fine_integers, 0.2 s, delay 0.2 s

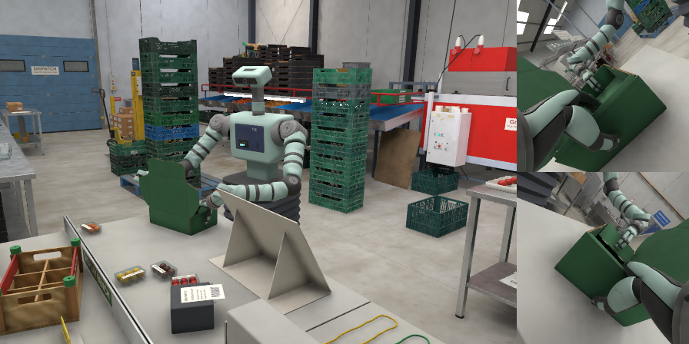R 501 -160 17, 0 21 -98, 2 98 21, 6, tips 12 31 103, 18 49 104, 3 50 104. L 487 75 46, 2 -28 -96, -7 96 -28, 45, tips 13 -14 104, 18 -71 105, 3 -72 105. Base. Camera 1588 1293 655, -75 -62 -24, -64 77 1
50119,-16004,1687,-261,-31241,-3237,555,1234,3132,10343,1752,4876,10434,331,5020,10435,48668,7528,4644,-1061,31001,-4400,4547,1284,-1368,10399,1752,-7124,10521,344,-7225,10472,0,0,0

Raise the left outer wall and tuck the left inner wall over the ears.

50135,-16001,1638,-271,-31252,-3311,0,1357,3968,10077,1745,4465,10316,350,4698,10300,48700,7801,4329,-1076,31095,-4159,2461,1285,-1970,10408,1755,-6491,10523,344,-6786,10472,-1,8,0
